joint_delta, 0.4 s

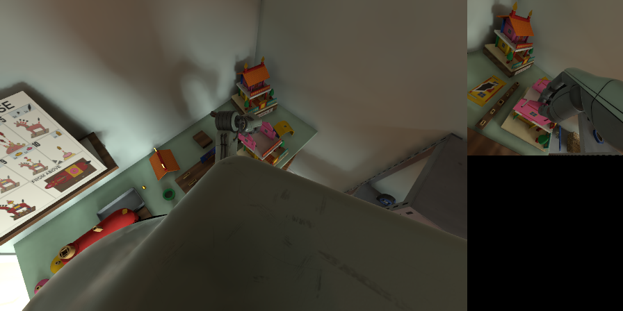R joints 69 14 112 -26 -93 34, 201 -544 228, -2 -7 -100, -37 -92 7, 0, tips 19 47 148, 30 65 150, 8 65 149, -14 52 68. Torso joints 675. Base. Head -66 61. Camera 57 -60 909, 20 -44 -87, -91 -41 0

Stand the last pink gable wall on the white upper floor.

R547520456519538477500t502514495i499493497m499494497r500500500
